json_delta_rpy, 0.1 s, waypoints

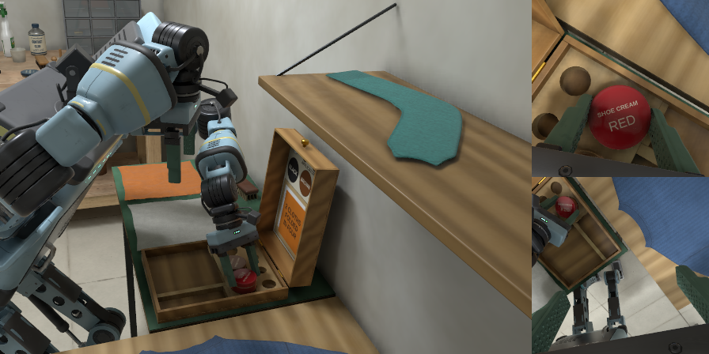R 432 -249 399, 0 0 -100, 0 -100 0, 110. L 543 -108 50, 35 -36 -86, -73 -68 -1, 58. Base. Camera 621 -1094 799, -4 90 -44, 100 7 6

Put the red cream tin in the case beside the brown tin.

{"right": {"position": {"x": 0.0, "y": 0.1, "z": 0.0}}, "left": {"position": {"x": -0.1, "y": -0.1, "z": -7.1}, "grip": 0.48}, "base": {"forward": 0.9, "left": -0.3, "turn_left": 0.0}}
